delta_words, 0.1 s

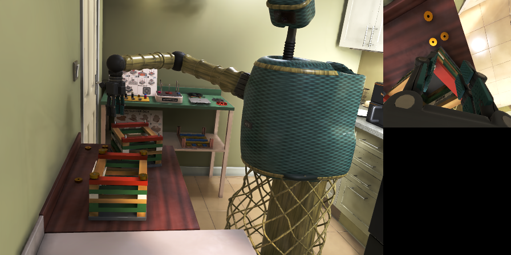R -333 430 1600, 2 100 -3, 51 1 86, 46. Base. Camera 626, 2 29 96, 100 -9 0

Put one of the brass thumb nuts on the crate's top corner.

R left 11 down 2 tipnear 1 cw 9 tipright 1 B500500500
